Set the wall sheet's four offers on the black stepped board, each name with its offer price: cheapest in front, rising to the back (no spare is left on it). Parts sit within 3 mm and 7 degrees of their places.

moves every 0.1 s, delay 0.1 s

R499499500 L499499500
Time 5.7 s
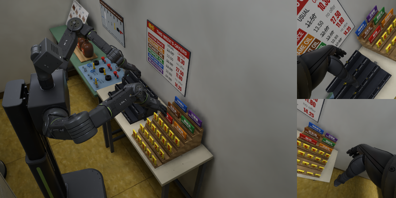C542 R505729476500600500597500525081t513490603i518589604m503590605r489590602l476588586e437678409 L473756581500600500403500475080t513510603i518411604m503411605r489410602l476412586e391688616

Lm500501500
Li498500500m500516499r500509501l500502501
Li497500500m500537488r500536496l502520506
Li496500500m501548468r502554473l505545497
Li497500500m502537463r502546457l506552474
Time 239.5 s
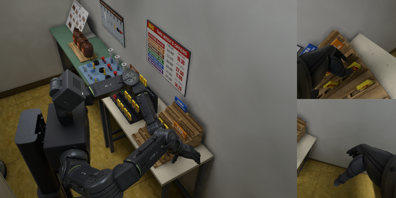C542 R537734414500600500598500518081t513490603i518589604m503590605r489590602l476588586e464684352 L530804490500600500414500449010t513477604i513444606m505463562r492466555l483467550e473725535

L499516501t500495500i500506500
L499513501i501506500
L498508500t500496500i501507500
L499504500t500496500i501506500
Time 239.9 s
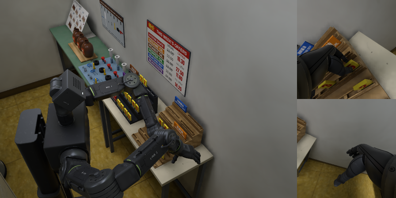C542 R537734414500600500598500518081t513490603i518589604m503590605r489590602l476588586e464684352 L530809491500600500414500449003t513473604i513450606m505463562r492466555l483467550e474728535

Lt500496500i501506499
Lt500497500i500504499
Lt500497499i500505498m500500499r500500499
Lm500500498r500500498l500500498
Lm500500497
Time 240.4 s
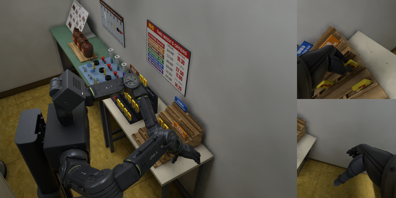C542 R537734414500600500598500518081t513490603i518589604m503590605r489590602l476588586e464684352 L530810491500600500414500449000t513471605i513454606m505463562r492466555l483467550e474729535

Lr500500498
L498498501
L498493501
L498484501
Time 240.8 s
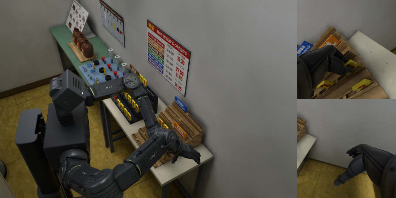C542 R537734414500600500598500518081t513490603i518589604m503590605r489590602l476588586e464684352 L530810491500600500414500449000t513472605i514454605m506463559r492467553l482467548e474729535

L498472504e496480505
L496462510
L493456524
L489456539
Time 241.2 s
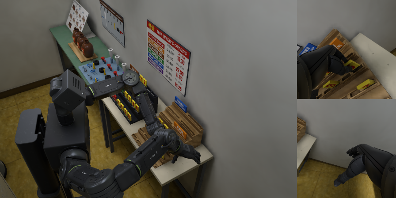C542 R537735414500600500598500518081t513490603i518589604m503590605r489590602l476588586e464684352 L530803492500600500414500449000t512472605i514454605m506463559r492467553l482467548e472724537

L485461553501499500500
L482469563e459481547
L480476568e454486547
L479481571i501503499m500500499r500499499l500499499e450490545
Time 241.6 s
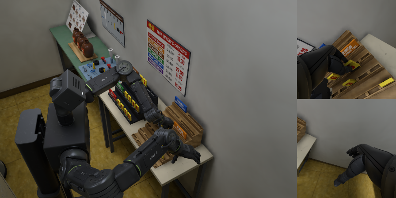C542 R537734414500600500598500518081t513490603i518589604m503590605r489590602l476588586e464684352 L526791506501600500414501448000t512472605i514454605m506463559r492467553l482467548e463716549

L479484571500500500500e447497543
L480485571
L479485571t501495498i500503499e443512537
L480485572501499499500
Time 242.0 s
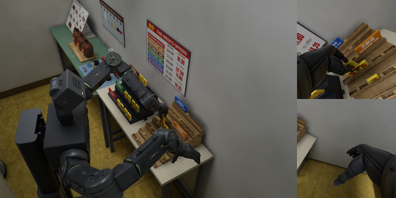C542 R537734414500600500598500518081t513490603i518589604m503590605r489590602l476588586e464683352 L520785528501600500414501448000t512472605i514454606m506463559r492466552l482466547e446714564

L479485572
L480485572t501497499
L479485571
L479485571
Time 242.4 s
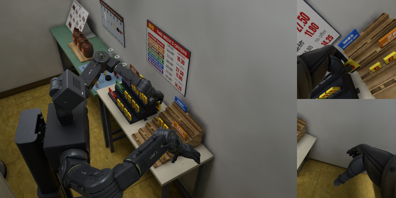C542 R537734414500600500598500518081t513490603i518589604m503590605r489590602l476588586e464684352 L514780551502600501415502448000t513471604i514454606m506463559r492466552l482466547e427719573

L479485571
L480486571
L480488570
L481492567
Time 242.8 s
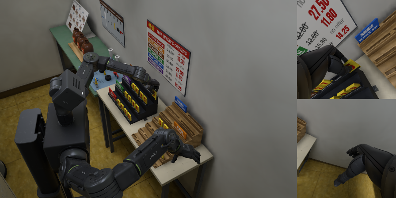C542 R537734414500600500598500518081t513490603i518589604m503590605r489590602l476588586e464684352 L508776574502600501415502448000t513471604i514454606m506463559r492466552l482466547e413724577

L483499558
L486507546
L490512531
L494513518
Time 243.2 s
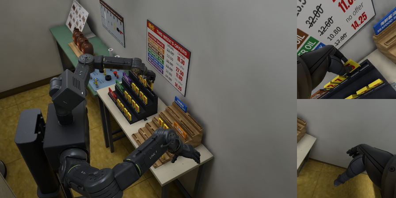C542 R537734415500600500598500518081t513490603i518589604m503590605r489590602l476588586e464684352 L503775594502600501415502448000t513471604i514454606m506463559r492466552l482466547e407727578

L496512508
L498509503
hold
hold
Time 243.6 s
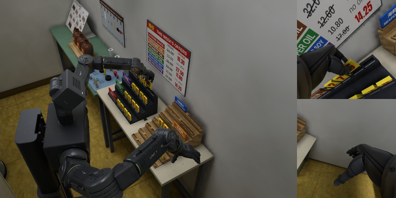C542 R537734415500600500598500518081t513490603i518589604m503590605r489590602l476588586e464684352 L502779598502600501415502448000t513471604i514454606m506463559r492466552l482466547e406728578

hold
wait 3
L499499498
L499498497
hold
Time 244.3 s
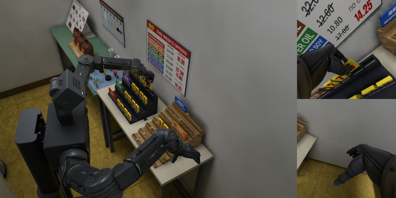C542 R537734415500600500598500518081t513490603i518589604m503590605r489590602l476588586e464684352 L502780598502600501415502447000t513471604i514454606m506463559r492466552l482466547e406728578

hold
hold
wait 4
L499500499501501498500
L499500499502501497500t500497499i501504499
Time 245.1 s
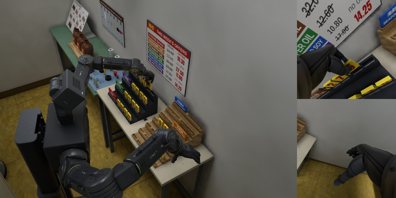C542 R537734415500600500598500518081t513490603i518589604m503590605r489590602l476588586e464684352 L502780598502600501415502447000t513471604i514454606m506463559r492466552l482466547e406728578

L498500499502502497500
L498501499502502497500
L498503499
L499505499
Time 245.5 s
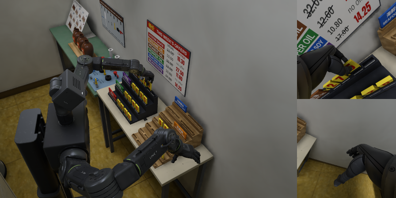C542 R537734415500600500598500518081t513490603i518589604m503590605r489590602l476588586e464684352 L502780598505600503414506449000t513471604i514454606m506463558r492466552l482466547e404729578

L499505499
L500506499
L499506499
L499507499
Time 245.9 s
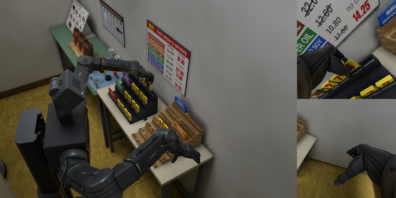C542 R537734415500600500598500518081t513490603i518589604m503590605r489590602l476588586e464684352 L502782598506600503414507450000t513471604i514454606m506463558r492466552l482466547e404729578

L499507499
L499506499
hold
hold
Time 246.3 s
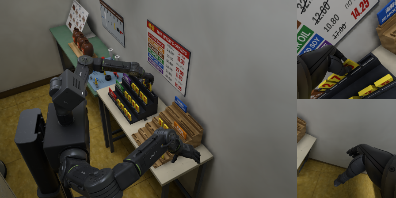C542 R537734415500600500598500518081t513490603i518589604m503590605r489590602l476588586e464684352 L502785598506600503414507450000t513471604i514454606m506463558r492466552l482466547e405729578

L499499499
hold
hold
L499500499
L499501499
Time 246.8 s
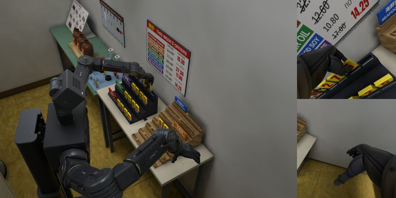C542 R537734415500600500598500518081t513490603i518589604m503590605r489590602l476588586e464684352 L502785598506600503414507450000t513471604i514454606m506463558r492466552l482466547e405729578

L499502498
L500503498
hold
hold
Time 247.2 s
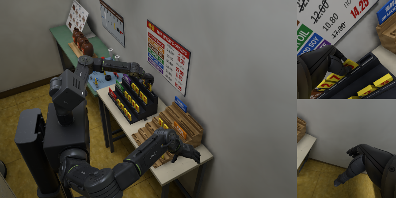C542 R537734415500600500598500518081t513490603i518589604m503590605r489590602l476588586e464684352 L502786598506600503414507450000t513471604i514454606m506463558r492466552l482466547e405729578

hold
hold
Lt500498500i500502500
L499498499t499500500i500501500
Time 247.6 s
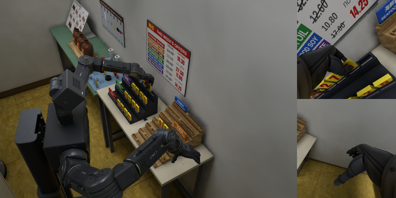C542 R537734414500600500598500518081t513490603i518589604m503590605r489590602l476588586e464684352 L502786598506600503414507450000t513471604i514454606m506463558r492466552l482466547e405729578

Lt500501500i500499500
Lt500502500i500498500
Lt500502500i500497500
Lt500503500i500497500
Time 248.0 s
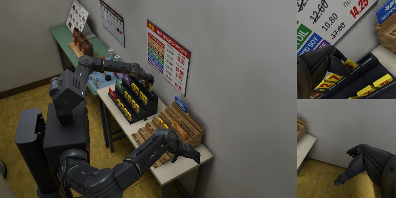C542 R537734415500600500598500518081t513490603i518589604m503590605r489590602l476588586e464684352 L502786598506600503414507450002t512473604i514453606m506463558r492466552l482466547e405729578

Lt500505500i499492499m500500501r500500501l500500501
Lt500503500m500500503r500500502l500501502
Lm500500502
L499498499i499498500m500500502r500500502l500501502
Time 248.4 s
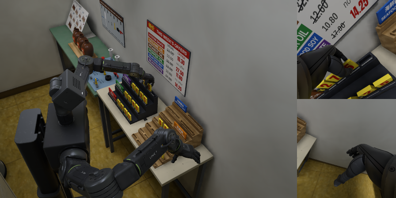C542 R537734415500600500598500518081t513490603i518589604m503590605r489590602l476588586e464684352 L502786598506600503414507450009t512477604i513446605m506463560r492466553l482466548e405729578

L499492499m500500501
L499484498r500500501
L499474493500500501500m500500501
L499467485
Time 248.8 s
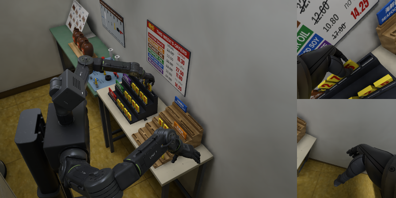C542 R537734415500600500598500518081t513490603i518589604m503590605r489590602l476588586e464684352 L502784598506600503414507450010t512477604i512444605m506463561r492466555l482467550e405729578

L499469471499500501500r500500501
L499478457
L499491443499500501500
L499504433e509495499
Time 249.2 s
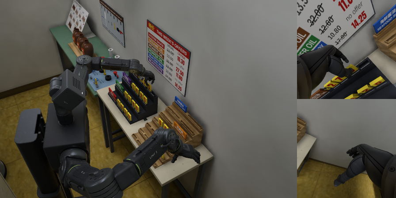C542 R537734415500600500598500518081t513490603i518589604m503590605r489590602l476588586e464684352 L502775591505600503414506449010t512477604i512444605m506463562r492466555l482467550e404729578

L498513427499500502500e514494500
L498518425e521491499
L497521425e528491498
L498522424499500501500e537490496
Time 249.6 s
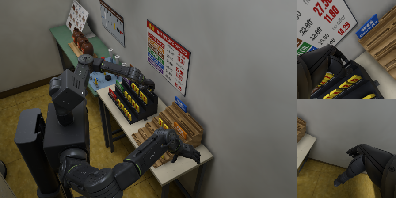C542 R537734414500600500598500518081t513490603i518589604m503590605r489590602l476588586e464683352 L502778569503600503414504449010t512477604i512444605m506463562r492466556l482467550e407727578

L498522424e545490493
L498522425499500501500e551491490
L498522425e557492486
L498522425498500501500e561495481
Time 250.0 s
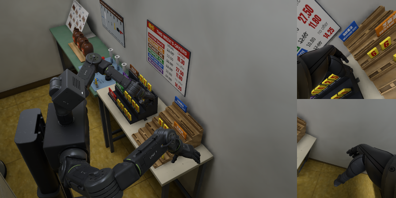C542 R537734414500600500598500518081t513490603i518589604m503590605r489590602l476588586e464683352 L501785546502600502414503449010t512477604i512444605m506463562r492466556l482467550e420724576

L498522425e565498475
L498522425e570497465
L498523425499500501500e573492456
L497525426e575485443
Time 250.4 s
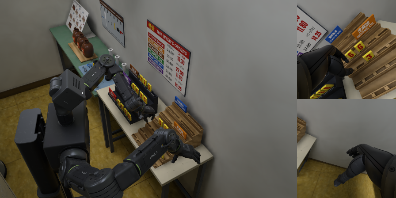C542 R537734414500600500598500518081t513490603i518589604m503590605r489590602l476588586e464683352 L501792522502600501414502449010t512477604i512444605m506463562r492466556l482467550e440723569

L497529430499500501500e571483435
L497533436e564486428
L498536449e551495434
L498535463e536508449
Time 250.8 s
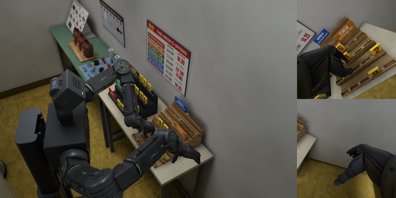C542 R537734414500600500598500518081t513490603i518589604m503590605r489590602l476588586e464683352 L500801499501600501414501449010t512477604i512444605m506463562r492466556l482467550e463718550

L498530477e522514468
L498524488
L498517495
L499511498
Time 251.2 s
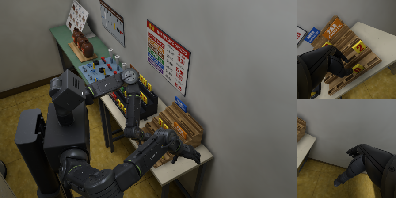C542 R537735414500600500598500518081t513490603i518589604m503590605r489590602l476588586e464683352 L500812490500600500414501448010t512477604i512444605m506463562r492466556l482467550e472721536

L499506500
hold
hold
hold
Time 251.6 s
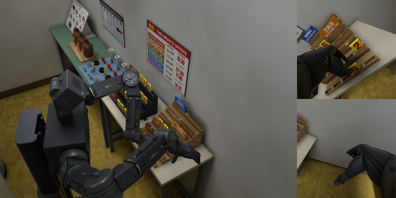C542 R537734414500600500598500518081t513490603i518589604m503590605r489590602l476588586e464683352 L500815489500600500414500449010t512477604i512444605m506463562r492466556l482467550e473723535

hold
hold
hold
L499500501
L499500502
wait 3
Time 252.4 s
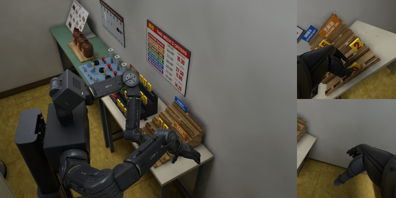C542 R537734414500600500598500518081t513490603i518589604m503590605r489590602l476588586e464683352 L500815490500600500414500449010t512477604i512444605m506463562r492466556l482467550e473724536

hold
L499504500
L498509501
L498514501
L499517501t500498500i500503500
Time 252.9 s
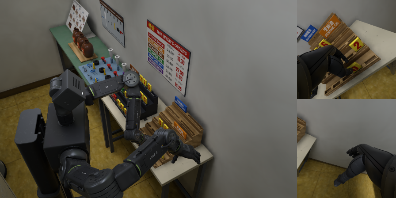C542 R537734414500600500598500518081t513490603i518589604m503590605r489590602l476588586e464683352 L500816490500600500414500449010t512477604i512444605m506463562r492466556l482467550e473725536

L499516500t500496500i500505500
L499513500
L499508500t500496500i501505500
Lt500497500i501505500
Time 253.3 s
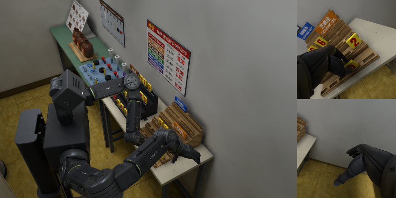C542 R537734414500600500598500518081t513490603i518589604m503590605r489590602l476588586e464683352 L500821490500600500414500449006t512474604i513448605m506463562r492466556l482467550e474729535

L499502501t500497500i501505500
Lt500497500i500505500
Lt500496500i500506499
Lt500498499i500504498r500500499
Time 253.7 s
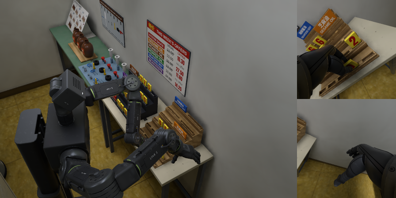C542 R537734414500600500598500518081t513490603i518589604m503590605r489590602l476588586e464683352 L500822490500600500414500449001t513471604i514452606m506463562r492466556l482467550e474730535

Li501504498m500500498r500500498l500500499
Lt500497499l500499498
L499498500i500502499m500500497r500500498
L499492500r499500498e500492500
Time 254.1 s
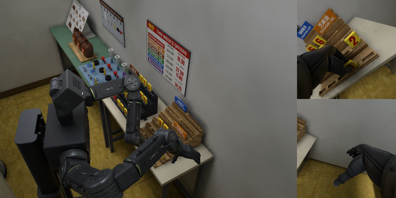C542 R537734414500600500598500518081t513490603i518589604m503590605r489590602l476588586e464683352 L500822490500600500414500449001t512472604i514454605m506463561r492466554l482467549e474730535

L499484501e499485501
L499472504
L499462510
L501454524
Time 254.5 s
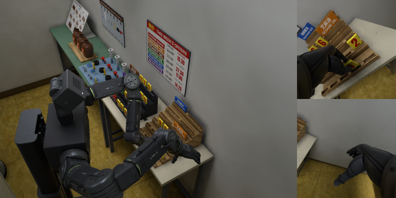C542 R537734414500600500598500518081t513490603i518589604m503590605r489590602l476588586e464683352 L500818490500600500414500449000t512471604i514453605m506463559r491466552l482466548e473726535

L502452538e469460537
L503456552500499500500e459462545
L503462562
L503469567e442489555
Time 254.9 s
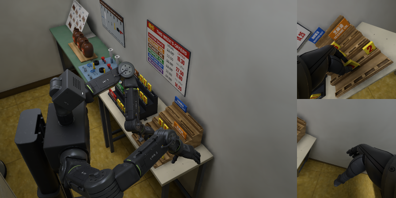C542 R537734414500600500598500518081t513490603i518589604m503590605r489590602l476588586e464683352 L501804500501600500414501449000t512471604i514453605m506463559r491466552l482466548e465714546

L504474570e435508557
L504477571501499499500e431522555
L504478573e428530549
L504477573e431531539
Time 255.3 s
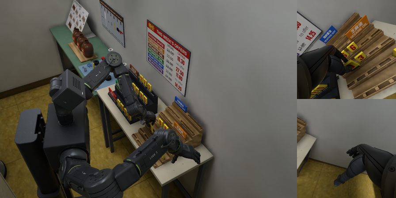C542 R537734414500600500598500518081t513490603i518589604m503590605r489590602l476588586e464683352 L503795521501600500415500448000t512471604i514453605m506463559r491466552l482466548e445713564

L504477574
L504477573e446522520
L503478573e455515513
L503478573
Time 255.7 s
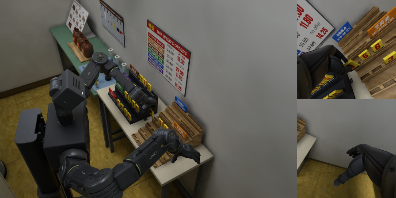C542 R537734414500600500598500518081t513490603i518589604m503590605r489590602l476588586e464684352 L505788544501600500415501447000t512471604i514453605m506463559r491466552l482466548e425722575

L504477572
L504477570
L504479567
L503485560
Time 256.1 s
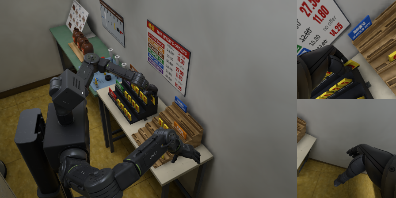C542 R537734414500600500598500518081t513490603i518589604m503590605r489590602l476588586e464683352 L506781567501600500415501447000t512471604i514453605m506463559r491466552l482466548e414725577

L503491550
L501498536
L500504524
L500506512
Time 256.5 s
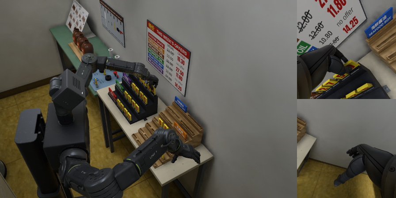C542 R537734415500600500598500518081t513490603i518589604m503590605r489590602l476588586e464683352 L508778585501600500415501447000t512471604i514453605m506463559r491466552l482466548e412726577

L500507506
hold
hold
L499500499
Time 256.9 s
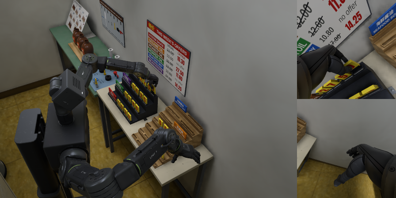C542 R537734415500600500598500518081t513490603i518589604m503590605r489590602l476588586e464683352 L508780588501600501415501447000t512471604i514453605m506463559r491466552l482466548e412726577

hold
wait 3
L499498498
L499498497
hold
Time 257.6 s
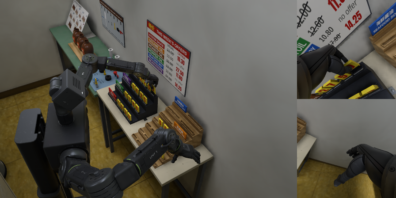C542 R537734415500600500598500518081t513490603i518589604m503590605r489590602l476588586e464683352 L508780588501600501415502447000t512471604i514453605m506463559r491466552l482466548e412726577

L499499498
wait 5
L499499499500499501500
L499499499499498503500
L499500499498497504500
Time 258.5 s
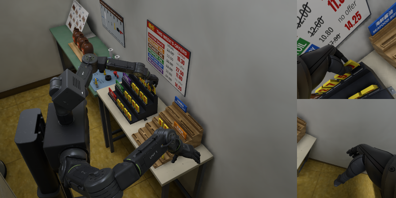C542 R537734414500600500598500518081t513490603i518589604m503590605r489590602l476588586e464683352 L508780588501600501415501447000t512471604i514453605m506463559r491466552l482466548e412726577

L500500499497497505500
L500501499497498505500e511494498
L500503500
L499504500499499502500
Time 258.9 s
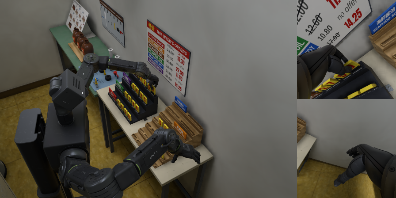C542 R537734414500600500598500518081t513490603i518589604m503590605r489590602l476588586e464683352 L508781588496600498417496445000t512471604i514453605m506463559r491466552l482466548e415725577

L499505500
L499506499
L499506499
L499506499
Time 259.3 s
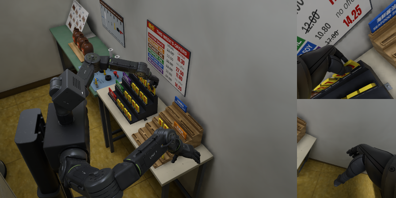C542 R537734414500600500598500518081t513490603i518589604m503590605r489590602l476588586e464683352 L508782588494600497417494444000t512471604i514453605m506463559r491466552l482466548e416725577

L499506499
L499504499
L499502499
hold
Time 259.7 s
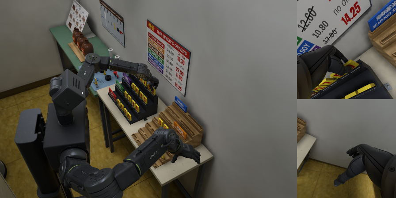C542 R537734414500600500598500518081t513490603i518589604m503590605r489590602l476588586e464683352 L508784588494600497417494444000t512471604i514453605m506463559r491466552l482466548e416725577

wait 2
Lt500498500i500501500
L499498499t501500500i500501500
Lt500501500i500499500
Lt500502500i500498500
